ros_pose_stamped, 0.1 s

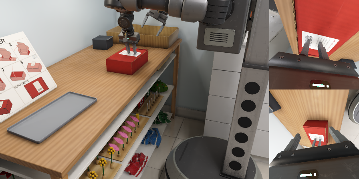R 500 -188 942, 40 27 -88, -90 -5 -43, 100. L 540 -14 849, 2 -34 -94, 100 5 0, 28. Base. Camera -91 1227 1283, 40 -80 -44, -90 -44 -1
right_pose: {position: {x: 0.4998, y: -0.1880, z: 0.9421}, orientation: {x: -0.722, y: 0.646, z: -0.062, w: 0.240}}
right_gripper: {position: 0.0995}
left_pose: {position: {x: 0.5401, y: -0.0144, z: 0.8487}, orientation: {x: 0.679, y: 0.713, z: -0.118, w: 0.128}}
left_gripper: {position: 0.0284}
base: {forward: 0.0000, left: 0.0000, turn_left: 0.000}

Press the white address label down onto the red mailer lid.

right_pose: {position: {x: 0.5045, y: -0.1956, z: 0.9483}, orientation: {x: -0.722, y: 0.657, z: -0.057, w: 0.209}}
right_gripper: {position: 0.1097}
left_pose: {position: {x: 0.5402, y: -0.0146, z: 0.8462}, orientation: {x: 0.680, y: 0.713, z: -0.119, w: 0.126}}
left_gripper: {position: 0.0283}
base: {forward: 0.0001, left: 0.0000, turn_left: 0.000}
